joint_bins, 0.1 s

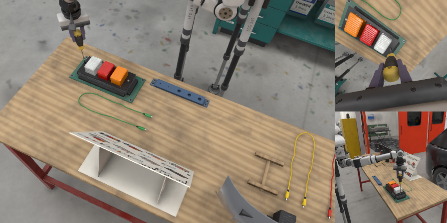R joints 90 103 -85 54 -83 102 -71, 543 -581 224, -1 0 -100, 58 -81 -1, 31. Torso joints 671. Base. Camera 1334 -111 1106, -52 -4 -86, -20 98 8

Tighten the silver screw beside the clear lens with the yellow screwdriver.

127 127 129 127 127 129 87 50 128 128 128 128
